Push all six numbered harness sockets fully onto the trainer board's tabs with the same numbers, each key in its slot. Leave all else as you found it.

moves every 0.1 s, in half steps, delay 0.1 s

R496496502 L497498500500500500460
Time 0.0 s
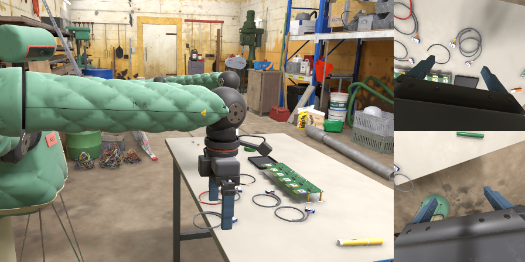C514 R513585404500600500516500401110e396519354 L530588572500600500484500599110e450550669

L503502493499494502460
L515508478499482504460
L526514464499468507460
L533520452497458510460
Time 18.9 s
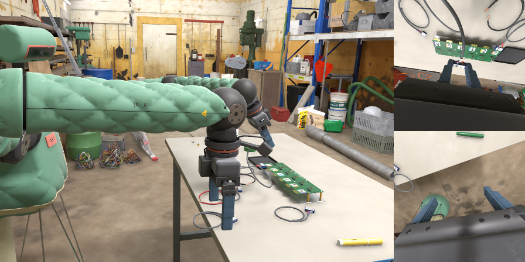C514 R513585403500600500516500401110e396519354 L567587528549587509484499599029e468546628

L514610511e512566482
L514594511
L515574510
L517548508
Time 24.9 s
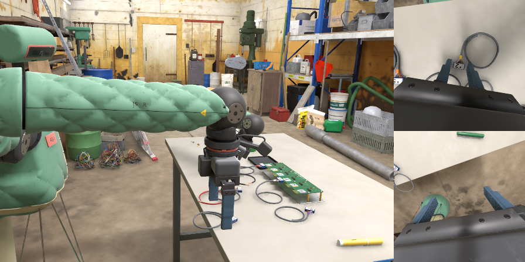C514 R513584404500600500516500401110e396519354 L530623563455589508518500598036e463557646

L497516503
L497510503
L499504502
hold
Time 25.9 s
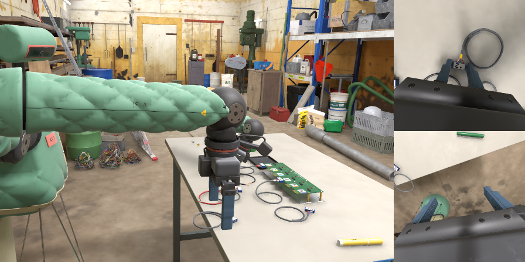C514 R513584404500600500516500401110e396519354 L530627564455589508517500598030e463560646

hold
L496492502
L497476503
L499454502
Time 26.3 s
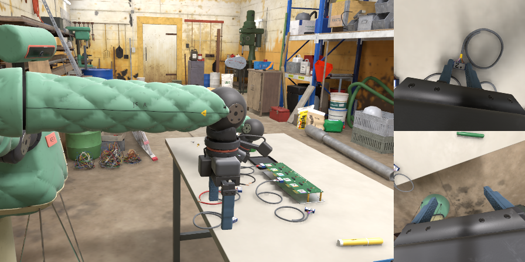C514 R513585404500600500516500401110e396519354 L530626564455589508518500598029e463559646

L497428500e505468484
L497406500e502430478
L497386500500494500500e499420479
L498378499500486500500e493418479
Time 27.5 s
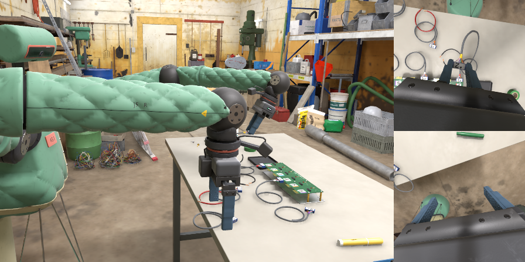C514 R513585403500600500516500401110e396519354 L555582559454589494486500599029e467535622

L530616491500488497500e523580439
R495494503 L517616495
L511600496
L512580497
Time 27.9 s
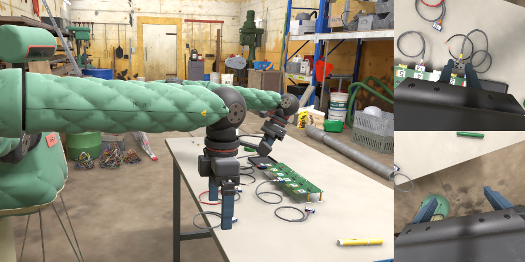C514 R513584404500600500516500401110e395519354 L564605556456589490477500597029e471548613

R497496500 L514552501
L513528503
L505512504
hold
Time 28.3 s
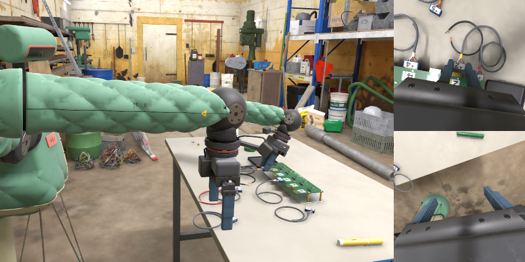C514 R513585404500600500516500401110e395519354 L568617556456589490477500597029e473557607

hold
hold
L500498503500498500500
L503500505499496502500
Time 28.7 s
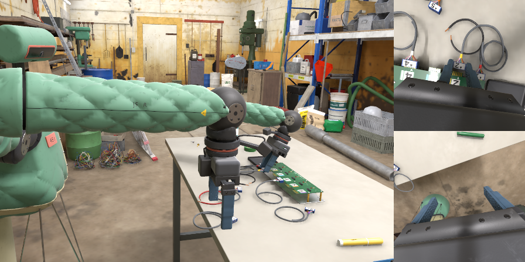C514 R513584404500600500516500401110e396519354 L568618556456589490477500597029e473557607

L505498507
L505498507500500500500
L506498505
L509498508503500497500
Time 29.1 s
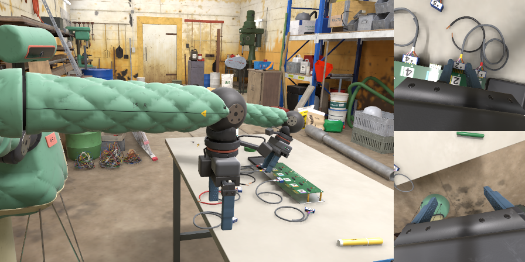C514 R513585404500600500516500401110e396519354 L570618556455589489476500597029e473559603

R497496500 L511498509
L511498509501500493500
hold
hold
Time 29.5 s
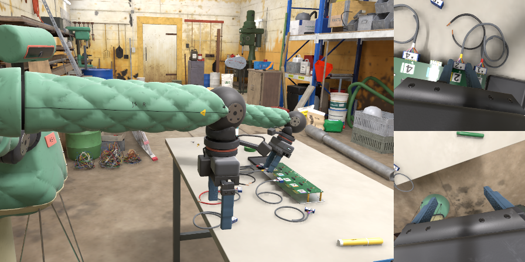C514 R512584403500600500516500401110e396519354 L571618557455589489476499597029e473562596

R500498503 L498498506500500497500
R499498502 L492498504500500500500
hold
L490496502
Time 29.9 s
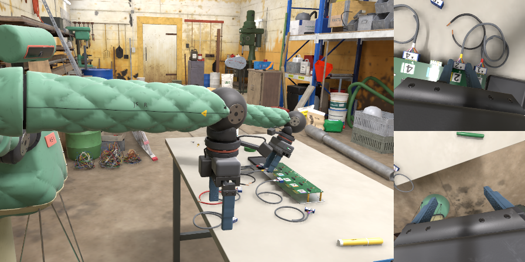C514 R513585404500600500516500401110e396518354 L571618557455588489476500597029e473561597

hold
L492496504
hold
hold
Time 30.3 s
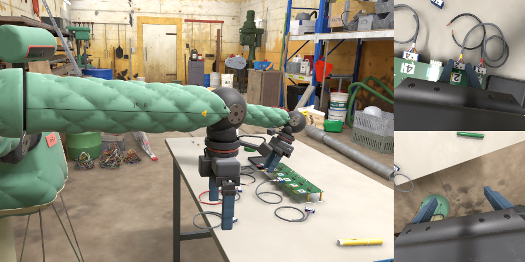C514 R513585404500600500516500401110e395519354 L571618557455589489476500597029e473561598

hold
hold
R497500523500494500460 L492496504500500500510
R497508549500488500460 L492494504500500500506
R497516574500480500460 L491482505
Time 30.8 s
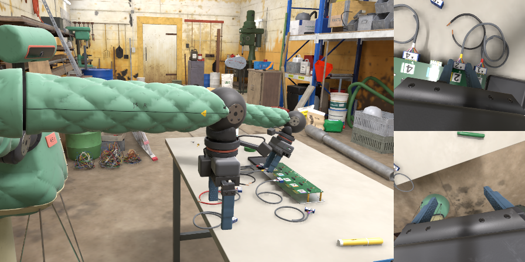C514 R513585407500600500519500402096e398517355 L571618557455589489476500597029e473561598

R494520590500472500460 L489468504500502500500
R493522605498466499460 L486464502500520500500
R494524613501462498460 L480464497500542500500
R496526617501458498460 L472466490498560499500e500484446
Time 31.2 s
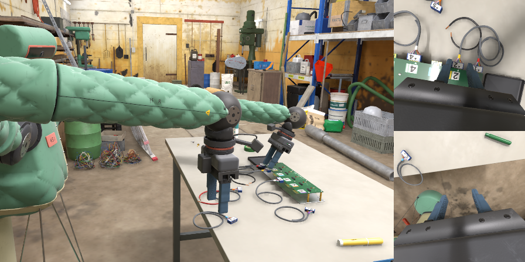C514 R512590423500600499536499407047e404512360 L571613557454589492482500598035e473558597

R496526617501456498471 L467472487498568499500
R494526619501454498500 L466478485500572500500
R494526619502454501500 L467488484500572500500
R496526617502454501500 L470494483500572500500e497482485
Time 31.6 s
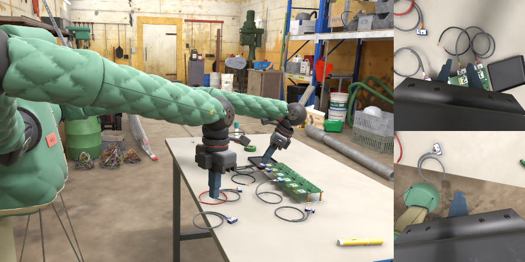C514 R512596448500600499564499423000e418504371 L566608554456589513530500595035e473550597

R497526616501454498500 L471496485500570500500e496476489
R494526619501454498500 L471496482500572500500e497478495
R494526616501458498500 L473496483500572500500e497482500
R497532616503458500500 L474496482500572500500e496480502
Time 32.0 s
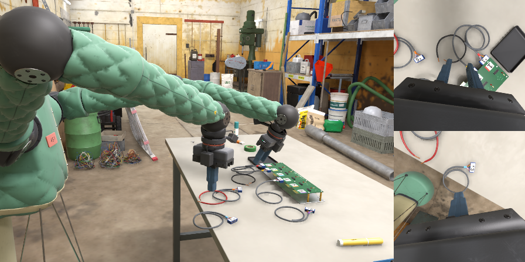C514 R512603473500600499586500449000e434499385 L560608550469589534574500567035e471541601

R497540606503462500500 L477498481500570500500e495482506
R496552582501468498500 L478498480500572500500e495482509
R497558554501476498500 L478498480500572500500e494482513
R497552529501484498500 L478496477500572500500e495486516
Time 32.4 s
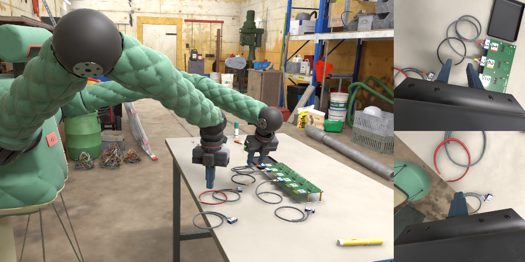C514 R512612495500600500597500475000e449499401 L555608546491589546598500518035e469533606

R498538512500492500500 L477496474500570500500e494488521
R497520503500496500500 L478498477500570500500e494492526
L476498476497572500500e493492531
L476502473497572500500
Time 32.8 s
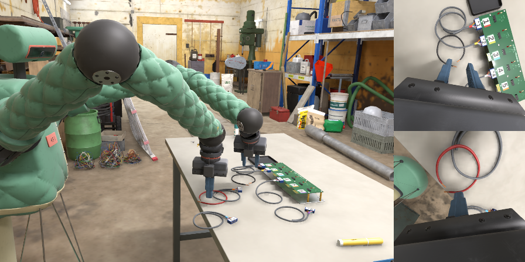C514 R511622499500600500599500483000e455502405 L551608540519588543591500458035e465525616

L476502473500572500500
L474508472500572500500e495508535
L475514470500570500500e495512535
L476522473500570500500e498524537
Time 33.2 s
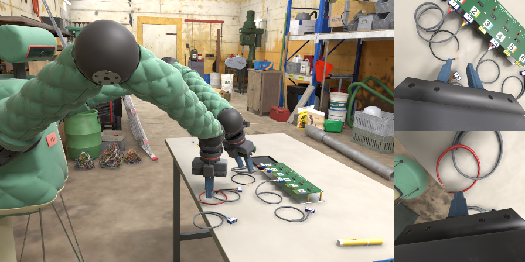C514 R511622499500600500599500483000e454502405 L546609534537588529561501421035e464524623

R499496502 L477528474499570502500e500534541
L482532481497564500500e501536537
L488532486498552499500e503540528
L492532491500536500500e506540518
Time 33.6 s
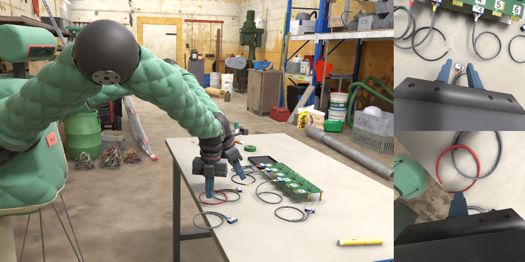C514 R512622499500600500599500483000e455502405 L542615528546589508515501401035e462527632

L495526496500520500500
L497514500
hold
hold
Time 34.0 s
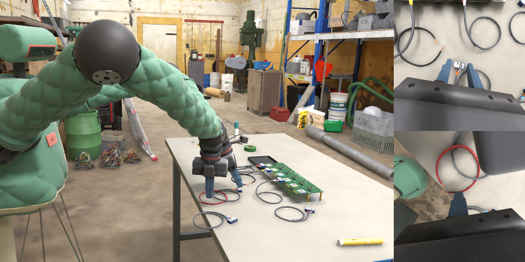C514 R512622499500600500599500483000e455502405 L541622527547589499497501400035e463531635

hold
L496496502500502500500
hold
R496494502 L499496502
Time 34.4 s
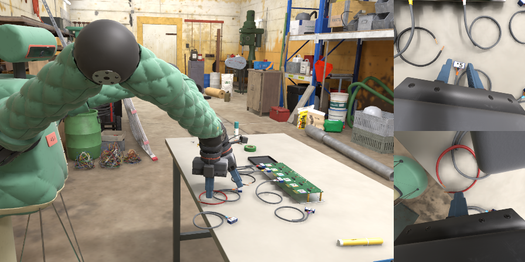C514 R512622499500600500599500483000e455502405 L541622527546589499496501400035e463531635

hold
hold
hold
R500512500 L500508500498500499500
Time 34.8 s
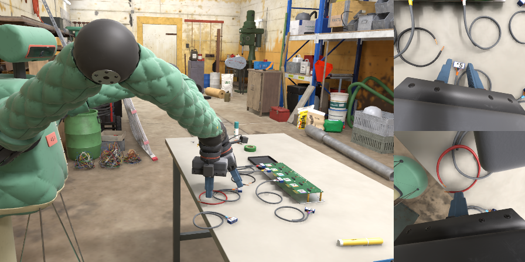C514 R511621499500600500599500483000e454502405 L541621527546589499496501400035e463531635

R501524498 L502518501
R503524500 L502520501497500500500
R500516500 L500514500
R496510502 L497508500
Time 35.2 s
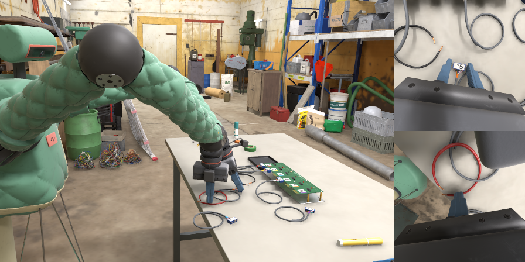C514 R512626499500600500599500483000e456504406 L542625527547589498496499400035e463534636

R496504502 L496504502
hold
hold
hold
R496504502 L497496500500500500465
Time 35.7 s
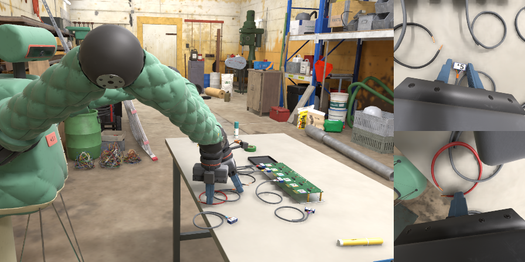C514 R512627498500600500599500483000e457504406 L542627527547588498496499400035e464535636

L497494500
L499478502
L499458502e498486493
L499430502
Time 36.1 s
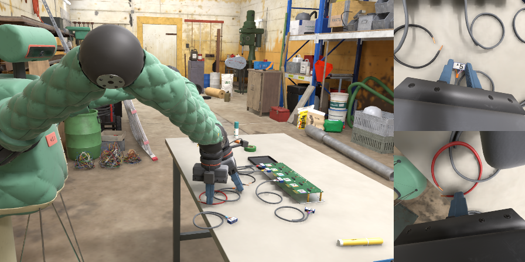C514 R512627498500600500599500483000e457504406 L542624527547588498496499400029e463535636

L497410500
L499394502e488460498
L498384499e485452496
L497382500e485456496
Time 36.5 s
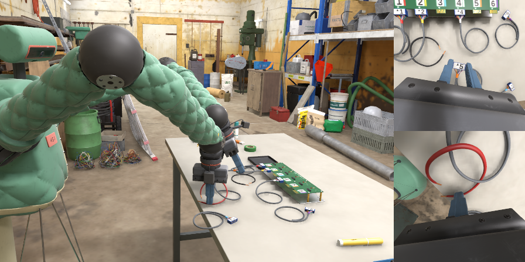C514 R512627498500600500599500483000e456505406 L542605527547588498496499400029e460525637

L497382500e487460494
L497382500501500498500e488460490
L497380497e486460489
L495382496e488464486
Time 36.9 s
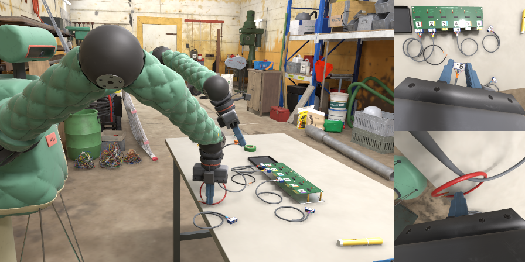C514 R512627498500600500599500483000e457505406 L542579526547588498496500400029e455513637

L494384495e488464483
L493380492e489464478
L491386492e490468477
L493380492e488464473
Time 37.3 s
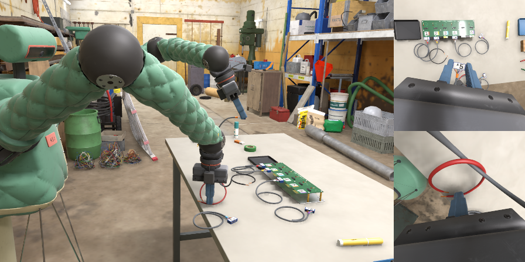C514 R512627498500600500599500483000e457505406 L541555525547588498496500400029e451503635

L493382492e491466470
L492388491e492470468
L492398494e494474469
L493416497e497482472
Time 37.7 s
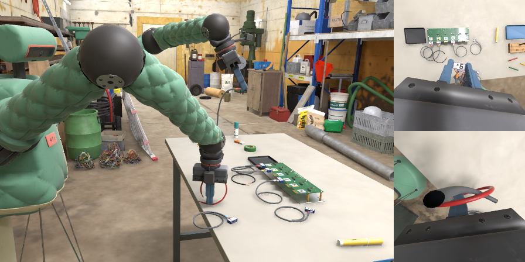C514 R512627498500600500599500483000e457505406 L540531522547588498496500400029e446493631

L494434498
L496466499
L497486500
hold
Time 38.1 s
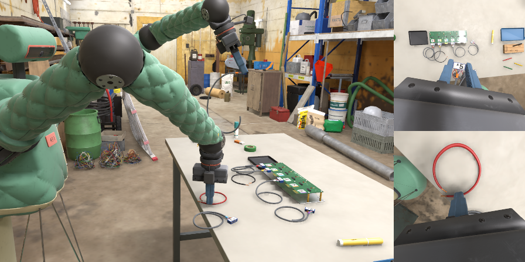C514 R512627498500600500599500483000e457505406 L539520522547588498496500400029e444489628

hold
hold
hold
hold
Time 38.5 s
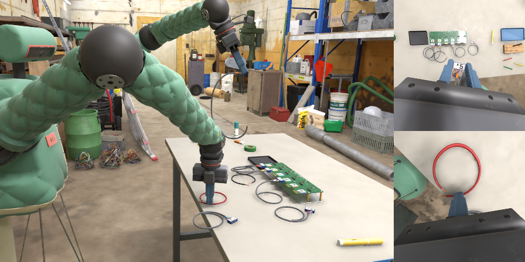C514 R512627498500600500599500483000e457505406 L539520522547588498496500400029e444489628

L497498503
hold
hold
hold
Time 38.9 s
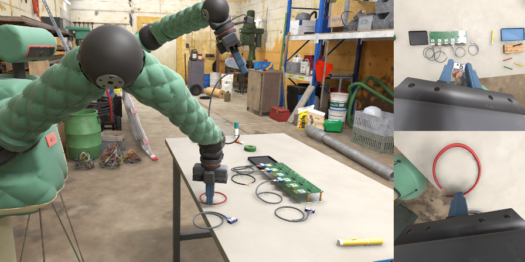C514 R512627498500600500599500483000e457505406 L539520522547588498496500400029e444489628

hold
hold
hold
hold
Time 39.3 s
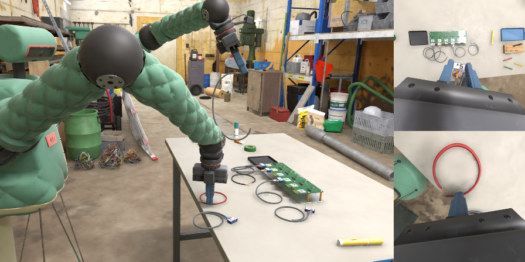C514 R512627498500600500599500483000e457505406 L539520522547588498496500400029e444489628

hold
hold
hold
hold
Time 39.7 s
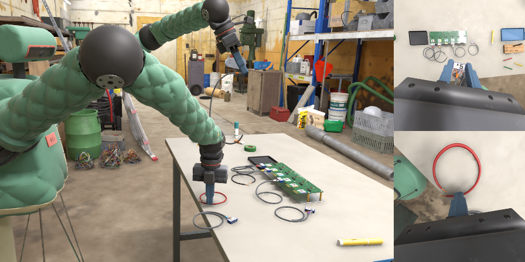C514 R512627498500600500599500483000e457505406 L539520522547588498496500400029e444489628

hold
hold
hold
hold
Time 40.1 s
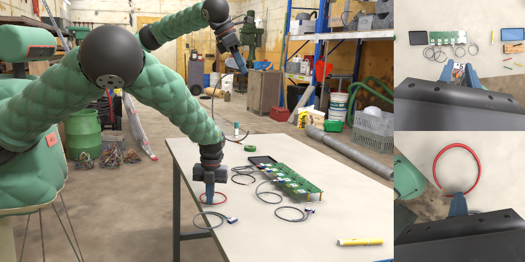C514 R512627498500600500599500483000e457505406 L539520522547588498496500400029e444489628

hold
hold
hold
hold
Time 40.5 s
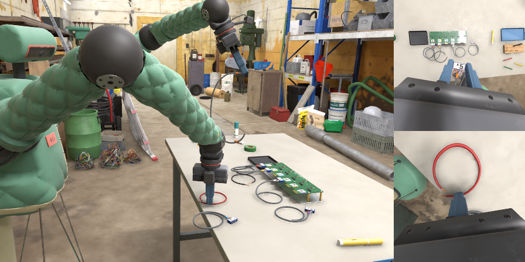C514 R512627498500600500599500483000e457505406 L539520522547588498496500400029e444489628

hold
hold
hold
hold
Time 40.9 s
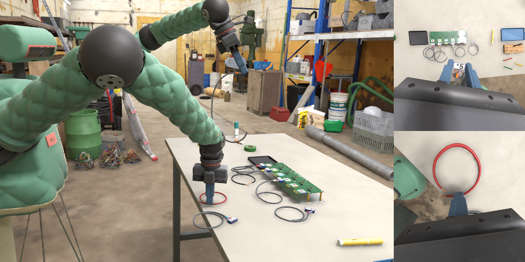C514 R512627498500600500599500483000e457505406 L539520522547588498496500400029e444489628

hold
R496492502 L511516499502498501500
R496480502 L529540495502496501500
R500462500 L547564489500494500500e538540466
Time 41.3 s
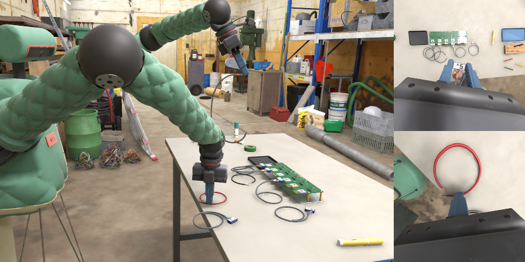C514 R512626499500600500599500483000e456504406 L541523521547588499497501400029e445490627

R500446497 L557578487498492499500e541546459
R500428484503502500500 L564588485500490500500e547556448
R503422467506504499500 L565590486500490500500e549564445
R511432442508504499500 L564594485500488500500e549570445
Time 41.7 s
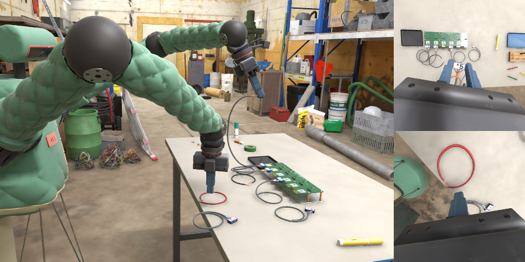C514 R512614496500600501598500482000e451501402 L555541518546589502503501400029e452497620

R515450420511506499500 L561600488500488500500e547572445
R520466408512508497500 L555608493500488500500e543572450
R521478407514510496500 L542608495498488499500e538572459
R525480408517510495500 L532612502497488500500e533574468
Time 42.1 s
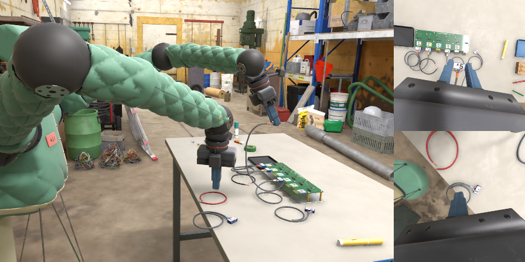C514 R516605478502599510597500477000e438505385 L567564515545589506512501401029e460509610

R531480410517510495500 L522614508499488502500e532574469
R545480415517510495500 L514618508500490500500e529574477
R562482426517512495500 L508618509500492500500e526572480
R577486439518512494500 L508616509500494500500e525574479
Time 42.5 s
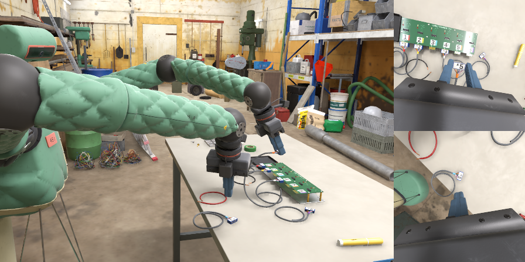C514 R525601459507597523595500470000e426517369 L572589516544590509520500402029e465522607

R588484451518510494500 L510612510e523576480
R593484457516510493500 L511594509e521572481
R595484458516512493500 L515574510e516562477
R593484461516510493500 L517546508498500499500
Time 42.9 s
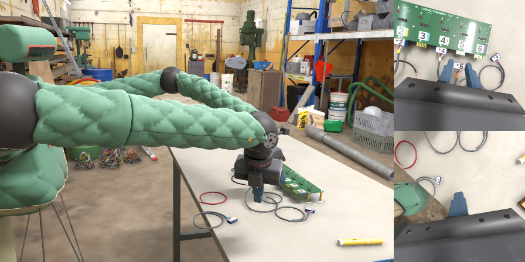C514 R545599448513593535593501463000e427523367 L575613517543590510522501403029e469534606

R590486462513510493500 L512524507
R584486465512508492500 L506508505
R575486470511506493500
R556488478507506495500
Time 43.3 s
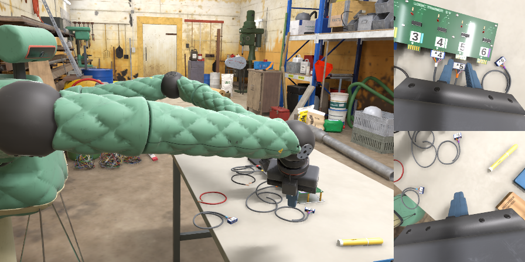C514 R564596439520588543590501457000e434527370 L578618518543590510522500403029e470539605

R540490486504504495500
R518494494503502497500
R504494498
hold
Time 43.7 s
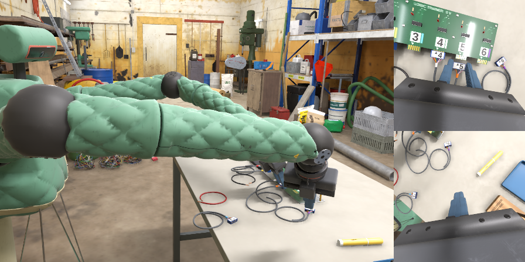C514 R572595436522586546589501455000e438528373 L578618518543590510522500403029e470539605

hold
hold
hold
L504498501
L510498503
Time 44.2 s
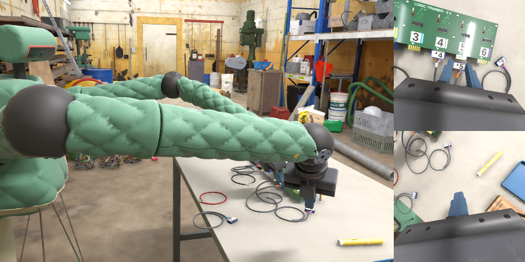C514 R572595436523586545589500455000e438528373 L578618518543590510522500403029e470539605

L510498503500500497500
L509498505
R497496503 L511496506
L515498507500500497500
